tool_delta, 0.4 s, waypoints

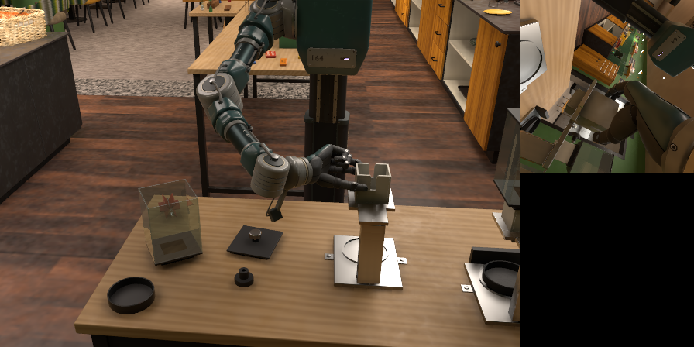R 211 530 1030, 98 18 -12, 12 1 99, 77, tips 15 1 124, 24 93 125, 7 92 125, -10 41 64, -22 39 57. Base. Camera 749, -1 45 89, 100 2 0

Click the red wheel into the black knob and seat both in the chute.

R485500452500500500499t500500500i500500500m500501500r500500502l501500502 B500500500
